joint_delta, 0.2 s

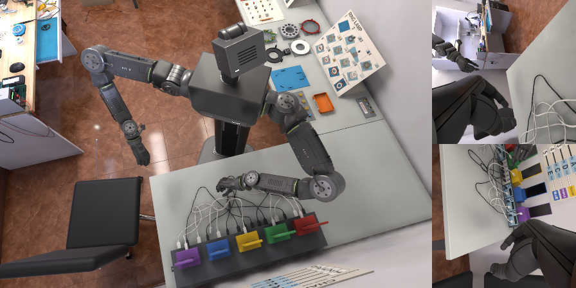R joints 1 101 -54 128 142 7 -112, 337 -341 966, 39 -18 -90, 42 91 0, 15, tips 13 20 105, 13 59 105, 6 37 62, -8 34 55, -18 33 50. L joints 87 45 -139 126 148 20 -137, 363 65 948, 61 -23 -76, 36 93 0, 10, tips 13 -23 105, 13 -55 106, 5 -37 62, -8 -34 55, -18 -33 50. Torso joints 857. Base. Camera 585 119 2103, -36 -12 -93, -30 95 -1

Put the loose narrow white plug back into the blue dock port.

Rt500500500i500500500m500500499r500500500l500500499 L435487530481530659535501t500500500i500499500m500500500r500500500l500500500 B500500500
